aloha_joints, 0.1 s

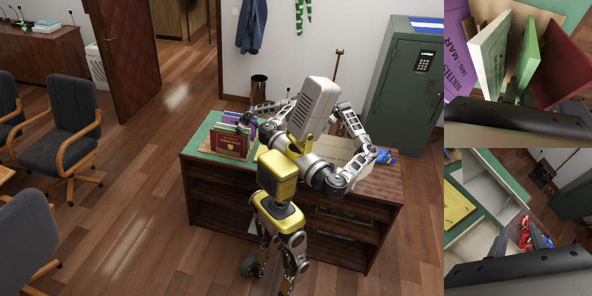R joints 87 -11 -69 62 -115 69 150, 530 212 1131, 39 51 -77, 88 4 47, 42. L joints 96 15 109 117 -84 -44 -6, 113 603 951, -26 34 -91, -79 -61 0, 10. Torso joints 466. Base. Camera -799 -767 2170, 39 67 -63, 85 -52 -2
[1.681, 0.267, 1.897, 2.037, -1.462, -0.771, -0.097, 0.09, 1.518, -0.188, -1.213, 1.085, -2.007, 1.204, 2.627, 0.38, 0.466, 0.000, 0.000, 0.000]

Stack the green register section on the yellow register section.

[1.689, 0.263, 1.883, 2.044, -1.472, -0.778, -0.096, 0.00, 1.517, -0.186, -1.213, 1.088, -2.007, 1.205, 2.627, 0.38, 0.466, 0.000, 0.000, 0.000]
